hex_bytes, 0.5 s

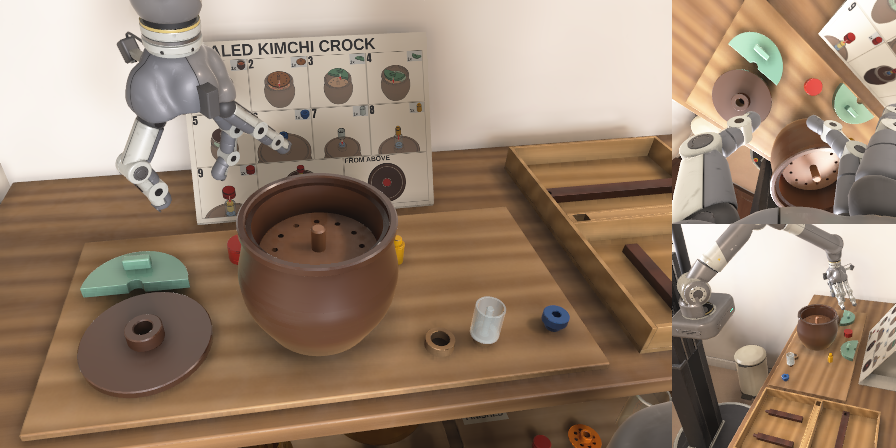R -180 375 579, -7 99 9, 70 -1 71, 63, tips 0 -44 176, 30 125 157, 0 42 178, -30 125 157. Base. Camera 1444, 0 61 79, 100 0 0

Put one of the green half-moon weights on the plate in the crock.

B97599B4371D914DD494D800800800800800800800800800800800800800800800
